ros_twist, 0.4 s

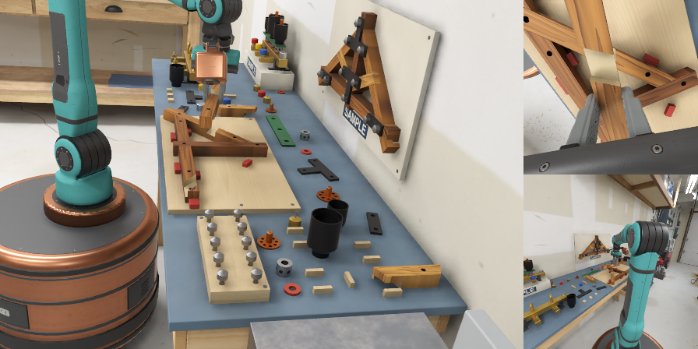R 329 -420 133, 0 1 -100, 90 -44 0, 27. Base. Camera -120 -1623 560, 41 80 -44, 91 -40 10

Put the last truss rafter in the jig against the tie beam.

twist: {linear: {x: -0.071, y: -0.228, z: -0.012}, angular: {x: -0.01, y: -0.01, z: -0.50}}
gripper: {position: 0.000}
cmd_vel: {linear: {x: 0.000, y: 0.000}, angular: {z: 0.000}}
